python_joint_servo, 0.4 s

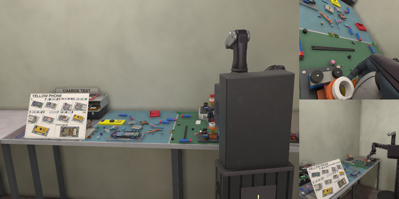R joints 100 33 -113 130 45 -63 88, 427 -3 97, 0 3 -100, 91 41 1, 25, tips 12 12 105, 12 64 106, 5 36 62, -8 34 54, -18 33 49. Torso joints 612. Base. Camera -1104 437 669, 96 -6 -26, -8 -100 -5
arm.servo_j([1.746, 0.569, -1.971, 2.267, 0.787, -1.102, 1.544])
arm.gripper.move(0.025)
arm.move_thumb(0.012, 0.012, 0.105)
arm.move_index(0.012, 0.064, 0.106)
arm.move_middle(0.005, 0.036, 0.062)
arm.move_ring(-0.008, 0.034, 0.054)
arm.move_little(-0.018, 0.033, 0.049)
torso.move(0.612)
base.move(0.000, 0.000, 0.000)

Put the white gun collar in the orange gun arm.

arm.servo_j([1.727, 0.568, -1.977, 2.265, 0.763, -1.103, 1.550])
arm.gripper.move(0.022)
arm.move_thumb(0.013, 0.015, 0.105)
arm.move_index(0.012, 0.062, 0.105)
